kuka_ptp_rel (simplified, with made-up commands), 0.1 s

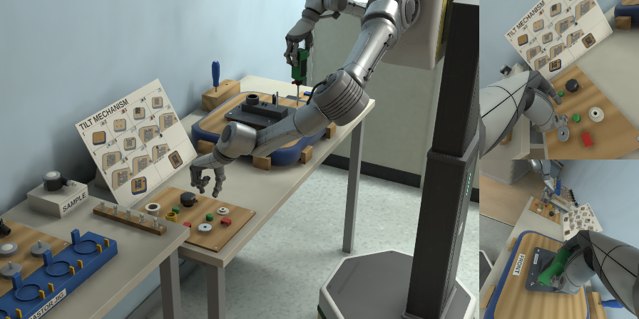R joints 30 45 -40 135 59 -75 3, 473 -97 274, -1 1 -100, 34 94 0, 35, tips 15 26 133, 25 77 135, 6 77 135, -11 47 60. L joints -12 77 -31 103 28 -21 51, 447 574 100, 0 0 -100, -100 -1 0, 15, tips 15 -29 134, 16 -72 135, 7 -47 80, -11 -43 71. Torso joints 869. Base. Camera -458 1999 1116, 43 -77 -48, -87 -49 0

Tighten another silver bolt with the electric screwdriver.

R: PTP_REL {A1 -0.03, A2 -0.25, A3 -0.27, A4 0.05, A5 -0.40, A6 -0.06, A7 0.19}
R: GRIP(19.9)
L: GRIP(14.9)
